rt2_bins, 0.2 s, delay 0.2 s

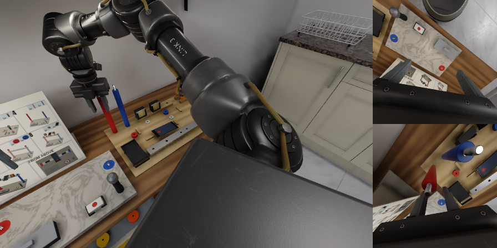R 624 -366 186, 1 0 -100, -79 -61 -1, 37. L 528 -7 285, 0 0 -100, 0 100 0, 110. Base. Head -62 45. Camera 88 -72 614, 33 -62 -71, -88 -47 0

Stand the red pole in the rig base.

0 134 119 126 128 128 128 169 128 128 128 128 128 128 0 128 128 128 128 128
